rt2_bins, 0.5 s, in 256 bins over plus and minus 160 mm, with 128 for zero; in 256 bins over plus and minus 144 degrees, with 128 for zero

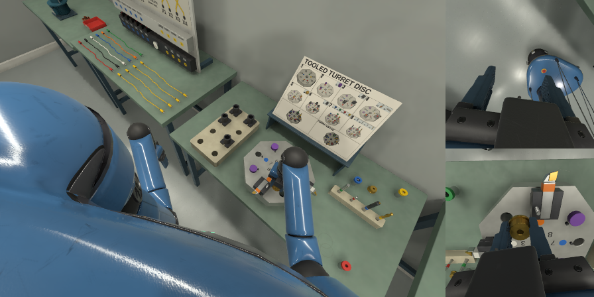R 453 -20 987, 0 0 -100, 10 99 0, 31. L 314 488 956, 0 0 -100, 25 -97 0, 74. Base. Head 28 58. Camera 91 33 1742, 46 25 -85, 48 -88 0

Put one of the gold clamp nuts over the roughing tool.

0 127 153 124 128 128 144 201 128 128 128 128 128 128 53 128 128 128 128 128
